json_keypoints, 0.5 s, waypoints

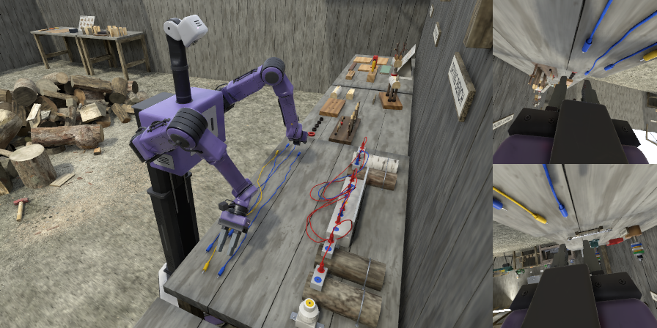R 411 -318 102, 3 -75 -66, 100 0 4, 31. L 372 545 96, -4 76 -65, -99 -10 -5, 32. Base. Camera 821 -894 883, -41 74 -53, 88 47 -2
{"right": {"points": [407.5, -227.7, 181.2, 385.2, -318.2, 101.4, 436.4, -318.1, 103.4]}, "left": {"points": [376.6, 453.7, 173.4, 346.6, 542.6, 94.3, 397.8, 547.5, 97.1]}, "base": [0.0, 0.0, 0.000]}

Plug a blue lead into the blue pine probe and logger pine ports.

{"right": {"points": [395.7, -239.7, 137.0, 373.8, -335.1, 63.0, 424.9, -333.1, 63.1]}, "left": {"points": [368.2, 448.4, 137.2, 338.6, 541.7, 63.1, 390.1, 543.9, 63.2]}}
